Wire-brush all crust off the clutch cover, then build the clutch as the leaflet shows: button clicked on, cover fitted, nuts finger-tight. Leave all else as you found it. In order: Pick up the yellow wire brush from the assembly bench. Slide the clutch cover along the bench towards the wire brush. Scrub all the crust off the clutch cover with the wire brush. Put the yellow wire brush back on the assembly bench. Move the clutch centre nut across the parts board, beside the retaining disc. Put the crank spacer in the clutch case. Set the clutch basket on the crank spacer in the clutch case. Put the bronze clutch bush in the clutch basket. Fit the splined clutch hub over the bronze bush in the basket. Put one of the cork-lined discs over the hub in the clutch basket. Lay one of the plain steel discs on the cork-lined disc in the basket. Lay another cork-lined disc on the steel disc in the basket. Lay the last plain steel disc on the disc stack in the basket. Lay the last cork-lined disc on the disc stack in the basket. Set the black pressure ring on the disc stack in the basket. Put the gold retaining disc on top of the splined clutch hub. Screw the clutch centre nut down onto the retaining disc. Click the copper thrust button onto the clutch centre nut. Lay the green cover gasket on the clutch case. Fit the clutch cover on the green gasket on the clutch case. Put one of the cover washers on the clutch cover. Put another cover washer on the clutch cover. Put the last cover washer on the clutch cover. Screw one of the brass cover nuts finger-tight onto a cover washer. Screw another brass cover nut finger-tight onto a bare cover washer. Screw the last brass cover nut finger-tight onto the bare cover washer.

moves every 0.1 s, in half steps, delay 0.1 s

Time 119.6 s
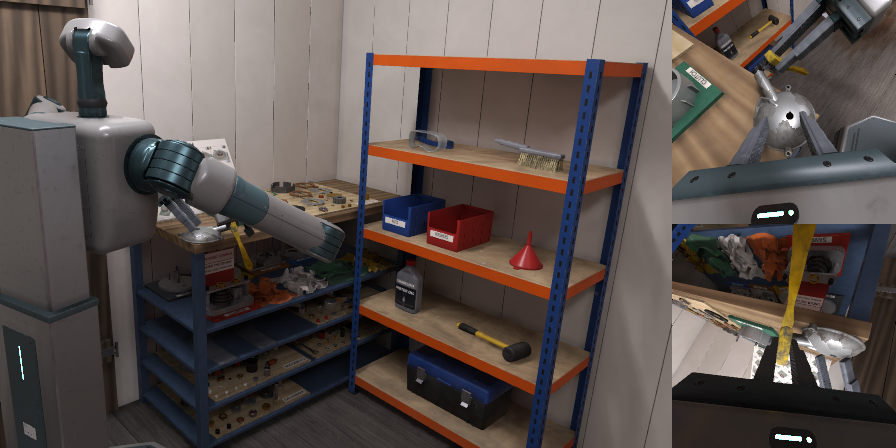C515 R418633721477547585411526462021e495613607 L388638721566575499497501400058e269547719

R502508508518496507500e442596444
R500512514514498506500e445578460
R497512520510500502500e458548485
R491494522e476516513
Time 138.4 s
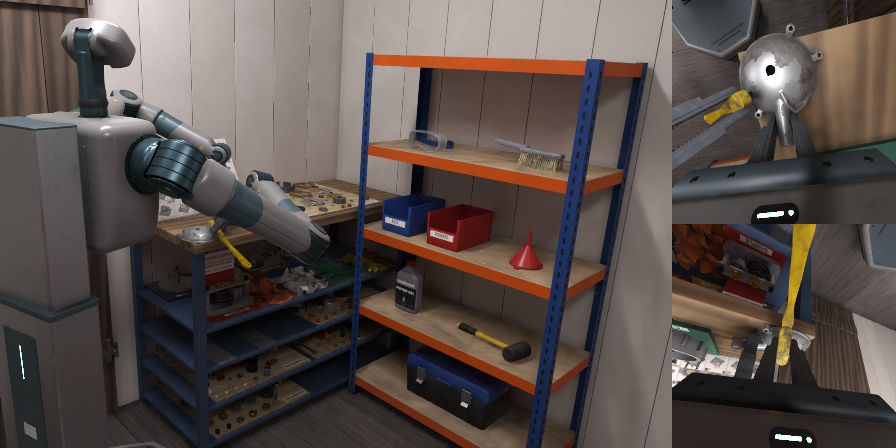C515 R405639713439571536449500414021e486614619 L405644733499600500436499577026e329540726

R545558467500502500500 L498498502500484498500
R514522486 L498498502500484498500
R478478509 L498498504500484498500
R449448526498502498500 L496498504500484498500
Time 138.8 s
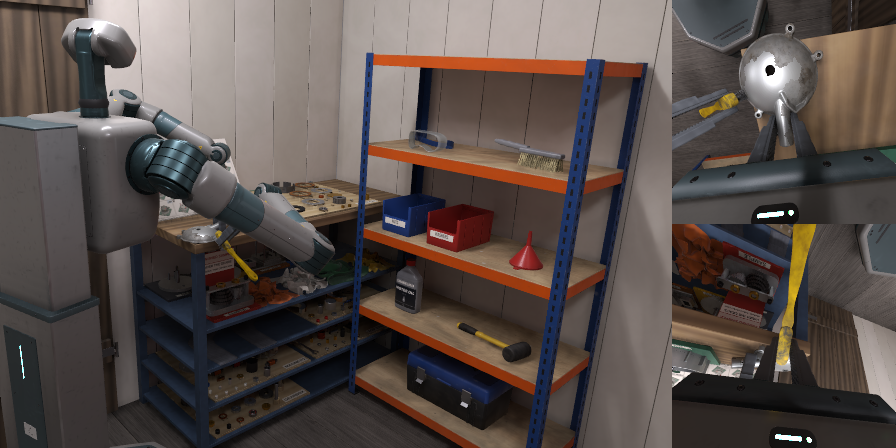C515 R411646709439570537448500414021e489618610 L404644734499600500430499571026e328540726

R445444528 L496498504500484498500
R476480509500502500500 L496498502498486498500
R512524486 L498498502498486498500
R541556467500502502500 L498498500500484498500
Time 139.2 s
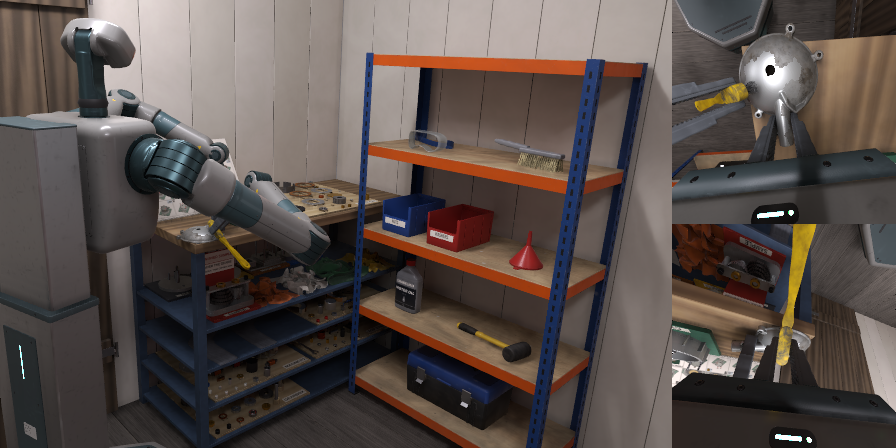C515 R404639713440571538447500415021e486615618 L403644735499600500425499566026e327540726

R545558465500502500500 L498498500500484498500
R515522484 L496498502500484498500
R478478509498502498500 L494498502500484498500e502498500
R449446528 L494498504500484498500
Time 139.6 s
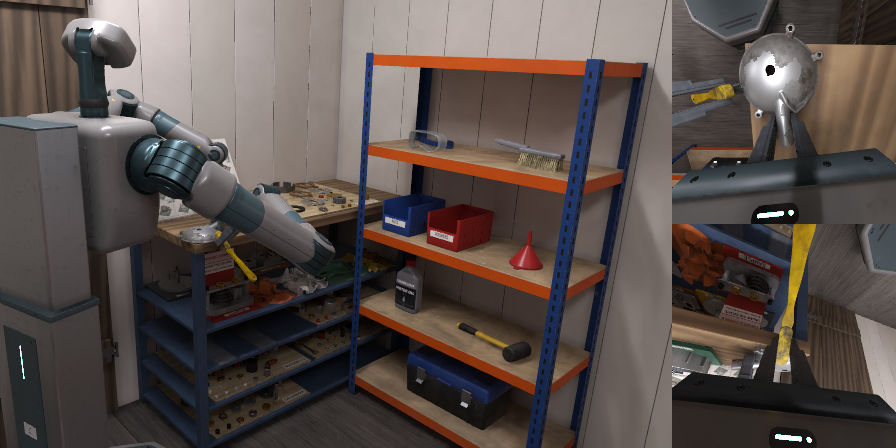C515 R410646709440570538446500416021e489619609 L402644736499600500420499560026e326540726

R447442530500502500500 L494498502500484498500
R478480509500502500500 L494498502498484500500
R515524484 L496498500498484498500
R541556467500502500500 L496498500500484498500
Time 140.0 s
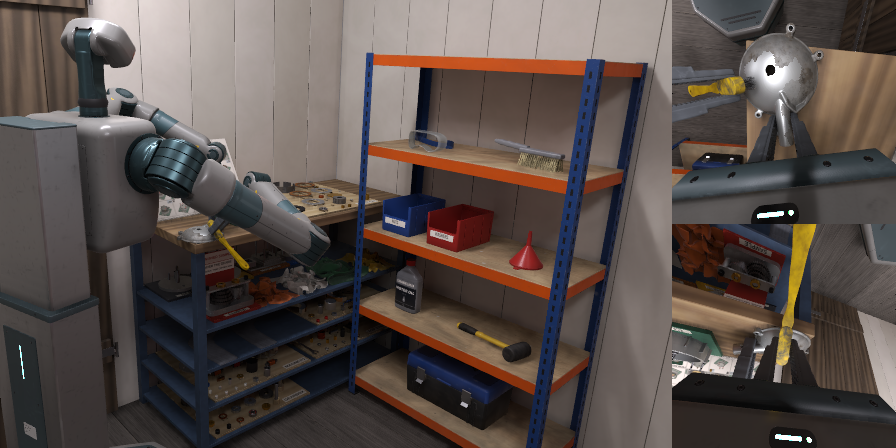C515 R404639713441571539445500416021e486615617 L400644737499600500415499553026e325539726

R543558465500504500500 L498498500500484498500
R512522486 L496498500500484498500
R478478511 L496498500500484500500
R451446528 L494498502500486498500
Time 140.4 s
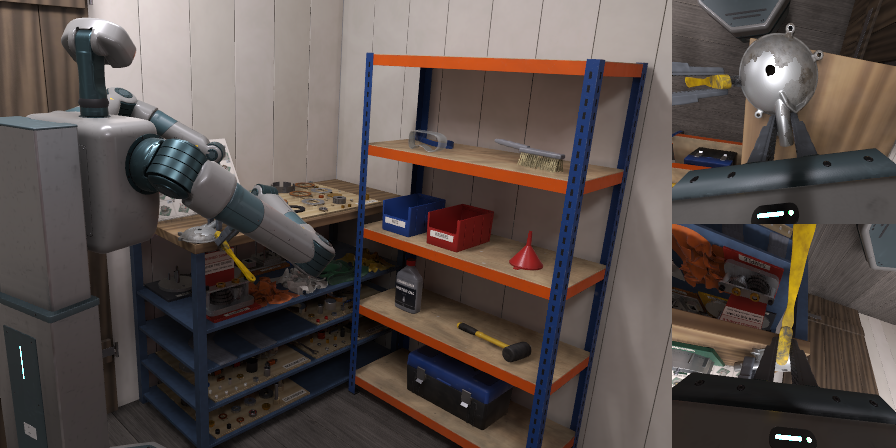C515 R410646708441570540443500418021e489619609 L399644738499600500411499546026e324539726

R447442530500502500500 L494498500500484498500
R478480509e483502523 L494498500500484498500
R513522484500502500500 L496498498500484498500
R539554465500502500500 L496498498500484498500
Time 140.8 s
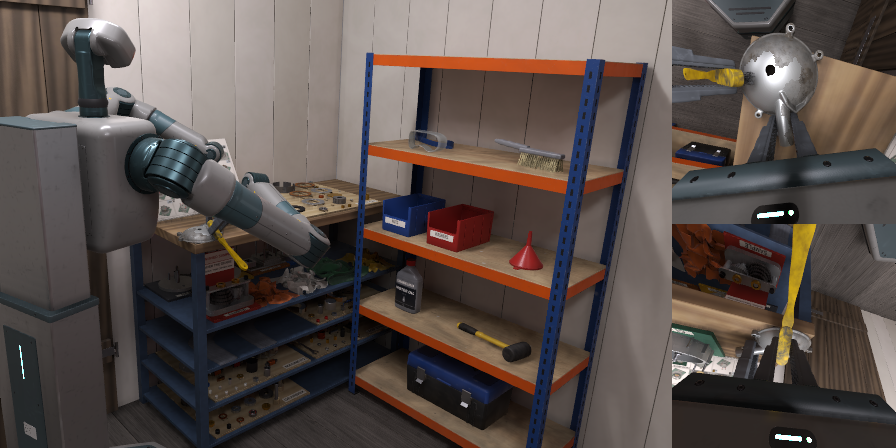C515 R404639712442571541443500418021e486616617 L398644738499600500408499539026e323538726

R543558463 L496498498500484498500
R514522486500502500500 L496498500498484498500
R480478511 L494498500498484498500
R451446530498502498500 L494498500500484498500
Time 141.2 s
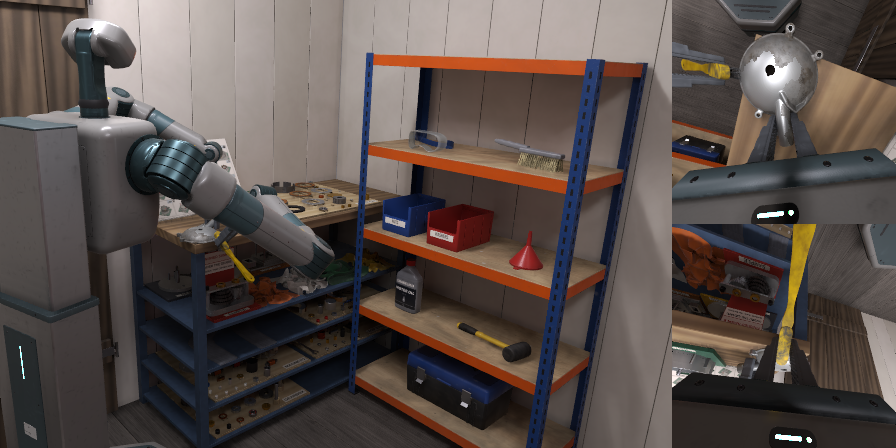C515 R410646708442570542442500419021e489620608 L397644739499600500405500532026e322538727

R447444532 L494498500500484500500e502492498
R478480511500502500500 L494498498500484498500
R510520488 L496498498500484498500
R521532481
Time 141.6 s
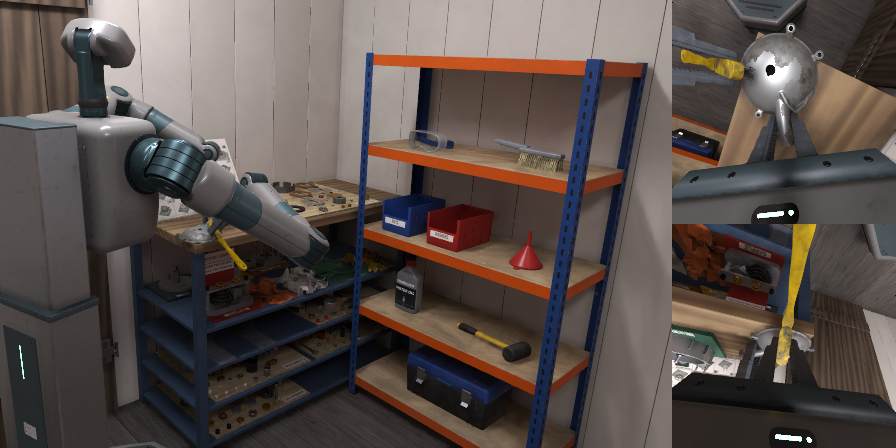C515 R404639712443571542441500419021e486617616 L395644739499600500403500525026e321537726

R512520486500502500500 L502498496
hold
hold
hold
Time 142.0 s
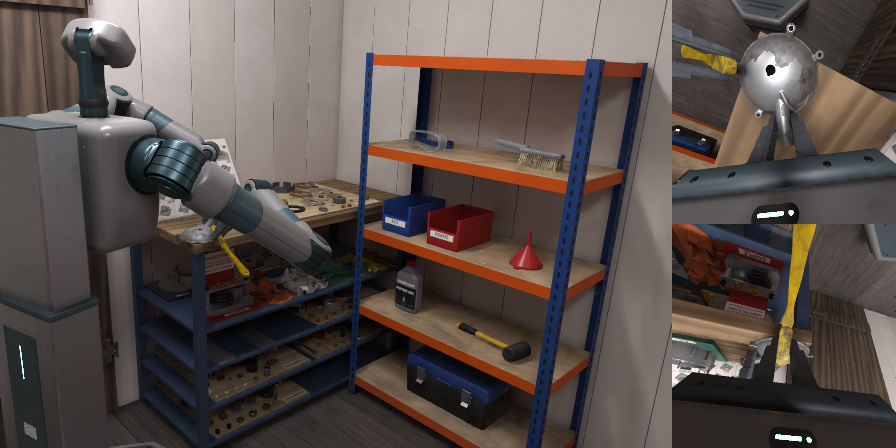C515 R406642710443570543440500420021e487619612 L395644739499600500403499522026e320537726

R517526485 L500498496500492498500
R527540475 L498498498500488498500
R510520486498502498500 L496498498500484500500
R480478511 L496498498500484500500
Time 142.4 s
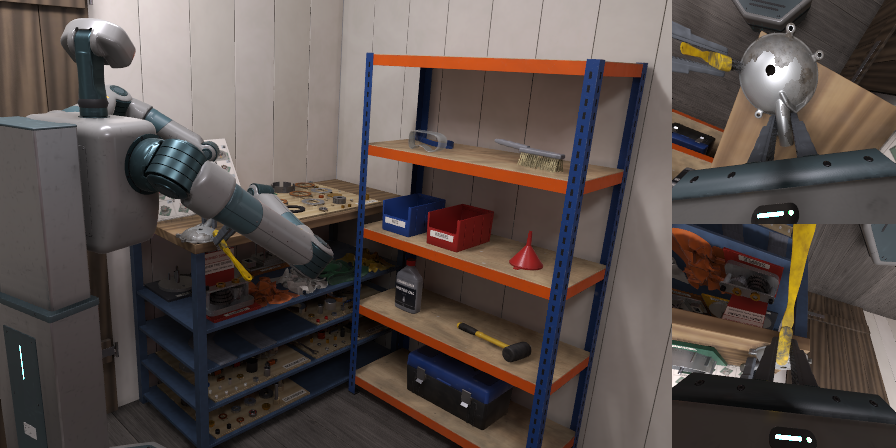C515 R409647707443570543440500420021e489620608 L394644739499600500402499519026e320537726

R455446533500502498500 L494498498500484498500
R449442534500502500500 L494498498498484498500
R478480511 L494498498498484498500
R513524484500502500500 L494498496500484498500e490514504
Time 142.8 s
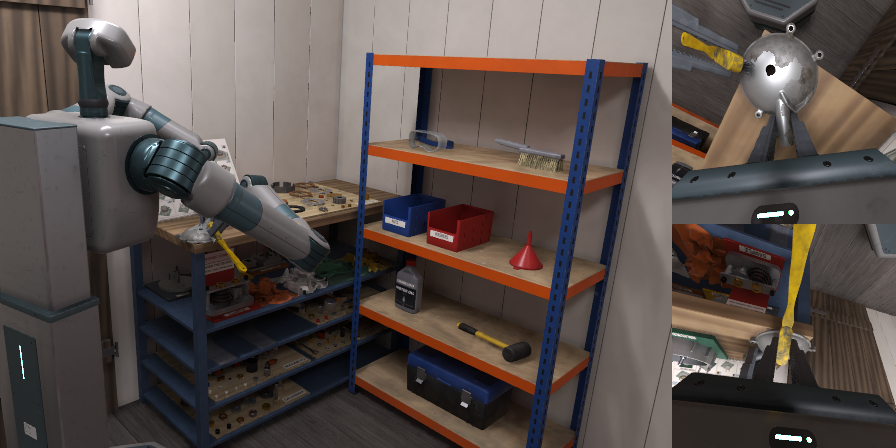C515 R403639712444571543439500421021e486618614 L393644740499600500401499511026e319536726

R537556463 L494498494500484498500
R541558461500502500500 L496498494500484498500e486524506
R513520484500502500500 L496498496500484498500
R480476513 L496498496500484498500
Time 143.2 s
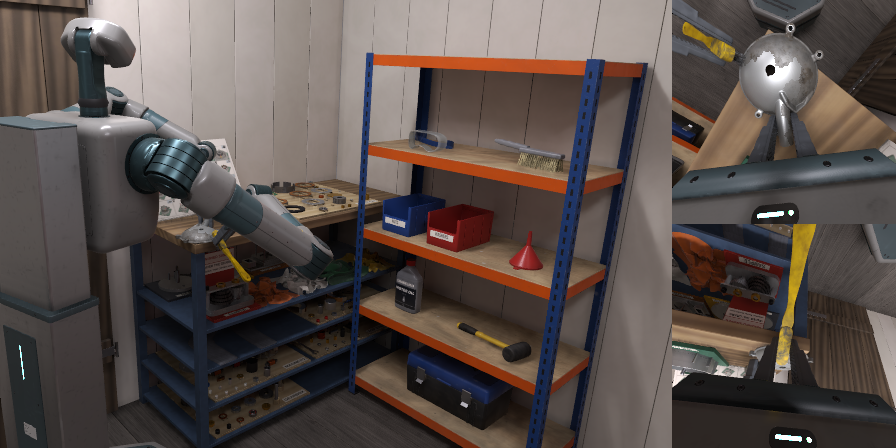C515 R409647707445570545438500422021e488621607 L391644739499600500400499503026e316538727

R455446533498502500500 L494498498500484498500
R451444536 L494498498500484498500
R478480511500502500500 L494498496500484498500
R511522484500502500500 L496498496500484498500
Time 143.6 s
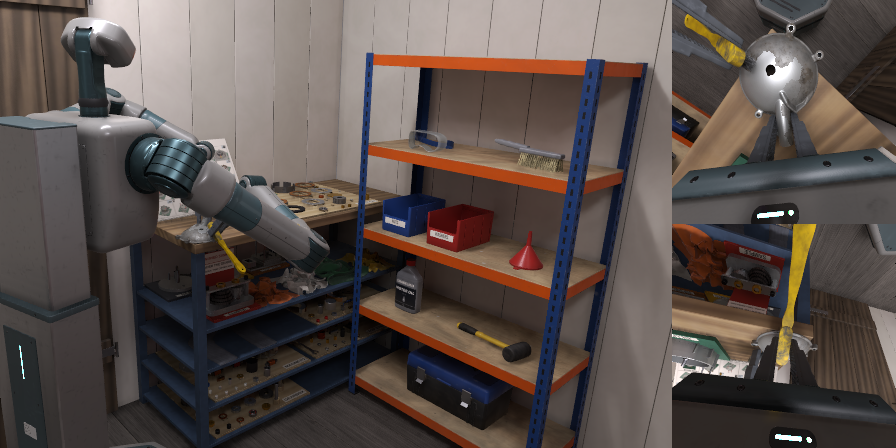C515 R403639712446571545437500423021e486619614 L390644740499600500400499496026e315539727

R533554461 L496498494500484498500
R537558457500502500500 L496498496500482498500
R511522480 L496498496500482498500
R476478509498500500500 L496498498500482498500
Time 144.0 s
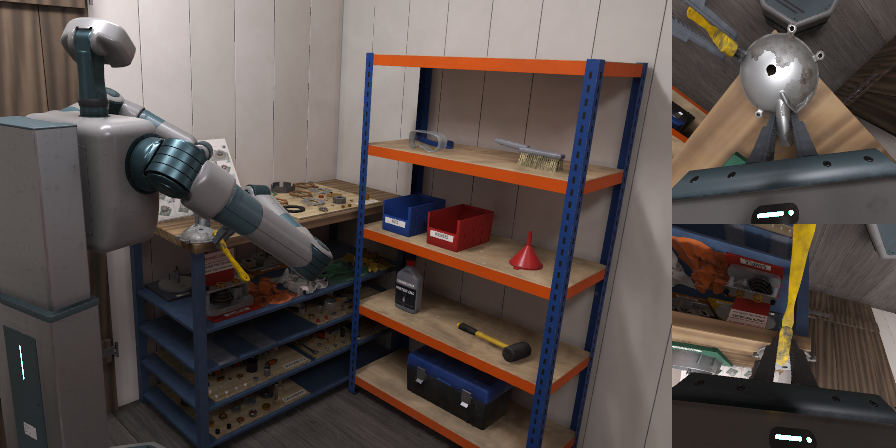C515 R409647706446570546435500424021e488621607 L388644739499600500401499488026e313539727

R455446535 L494498498500484498500
R451444536 L494498496500484498500
R480482513500502498500 L494498494500484498500
R513524484 L496498494500484498500
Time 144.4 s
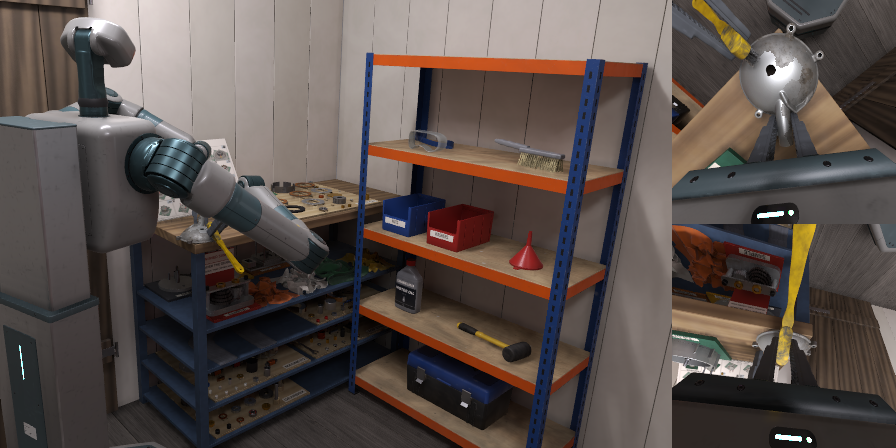C515 R403639711446571546435500424021e486619613 L387644739499600500402499481026e312538727

R535554463 L498498492500484498500
R539558459500502502500 L498498492500484498500
R513522484 L496498494500484498500
R480480513498502500500 L496498494500484498500
